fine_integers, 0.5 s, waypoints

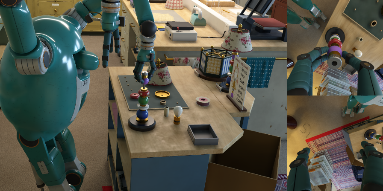R 308 -315 1248, 0 0 -100, 0 100 0, 126, tips 0 -75 146, 12 74 147, -12 74 147. L 392 108 1004, 0 0 -100, 70 72 0, 31, tips 0 24 146, 12 -23 147, -12 -24 146. Base. Camera 530 -1464 1651, -8 90 -42, 99 12 6
30822,-31488,124830,0,31382,-27,12610,0,-7489,14559,1152,7363,14674,-1152,7363,14674,39202,10751,100361,11775,29123,-21,3053,0,2418,14554,1151,-2340,14688,-1152,-2351,14625,0,0,0

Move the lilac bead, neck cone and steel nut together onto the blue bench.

30782,-31484,124884,-1,31379,-25,12610,0,-7487,14559,1151,7360,14675,-1152,7360,14675,39527,11161,106276,11781,29124,-26,1617,0,833,14049,1151,-1063,14363,-1151,-1272,14331,6,-4,-4
